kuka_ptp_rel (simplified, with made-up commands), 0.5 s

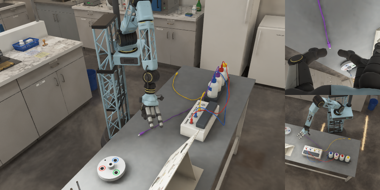R joints 57 41 -7 116 -45 12 37, 303 -603 94, -8 -32 -94, 57 -79 22, 30, tips 0 -28 158, 30 125 157, 0 26 160, -30 124 158. Torso joints 629. Base. Camera 534 -1726 1039, -18 82 -55, 98 18 -6

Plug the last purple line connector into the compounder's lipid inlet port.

PTP_REL {A1 -0.92, A2 5.85, A3 -2.40, A4 -4.28, A5 -8.41, A6 3.80, A7 -2.22}
GRIP(30.5)
